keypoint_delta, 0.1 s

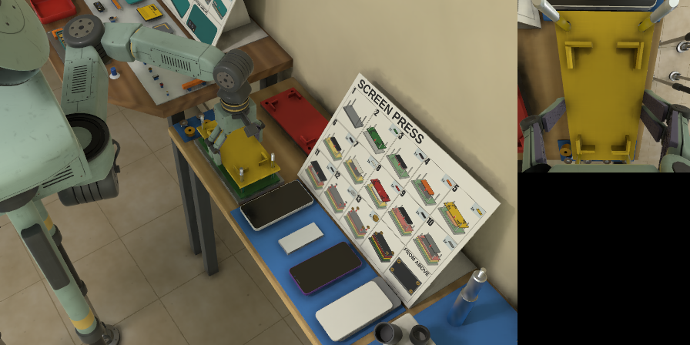R -60 1047 948, 0 100 0, -86 0 -51, 109. Camera 1099, -1 77 64, 100 1 0

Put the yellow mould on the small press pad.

R500519500490500494510501506
